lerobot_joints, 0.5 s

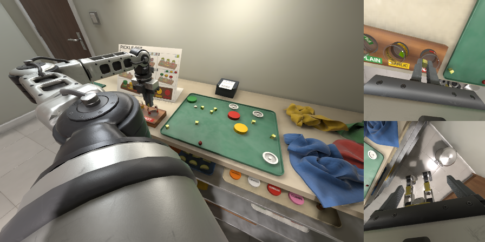R joints 133 40 -102 104 -55 99 -117, 372 -156 316, 0 0 -100, 0 -100 0, 110. L joints 94 120 -94 99 -92 89 17, 179 612 87, 0 0 -100, 62 -79 0, 13. Torso joints 376. Base. Head 63 42. Camera 79 74 437, 34 66 -67, 89 -46 0
{"right_j1.pos": 133.0, "right_j2.pos": 40.3, "right_j3.pos": -101.9, "right_j4.pos": 103.9, "right_j5.pos": -54.7, "right_j6.pos": 98.5, "right_j7.pos": -117.3, "right_grip.pos": 100, "left_j1.pos": 94.1, "left_j2.pos": 120.5, "left_j3.pos": -94.4, "left_j4.pos": 99.2, "left_j5.pos": -92.1, "left_j6.pos": 89.3, "left_j7.pos": 16.9, "left_grip.pos": 11, "t1.pos": 376.2, "forward.pos": 0.0, "left.pos": 0.0, "turn_left.pos": 0.0, "pan.pos": 62.5, "tilt.pos": 41.7}

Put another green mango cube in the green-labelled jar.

{"right_j1.pos": 133.0, "right_j2.pos": 40.3, "right_j3.pos": -101.9, "right_j4.pos": 103.9, "right_j5.pos": -54.7, "right_j6.pos": 98.5, "right_j7.pos": -117.3, "right_grip.pos": 100, "left_j1.pos": 94.0, "left_j2.pos": 120.2, "left_j3.pos": -94.4, "left_j4.pos": 99.5, "left_j5.pos": -92.1, "left_j6.pos": 89.2, "left_j7.pos": 17.5, "left_grip.pos": 28, "t1.pos": 376.2, "forward.pos": -0.2, "left.pos": 0.0, "turn_left.pos": 0.0, "pan.pos": 62.4, "tilt.pos": 41.7}
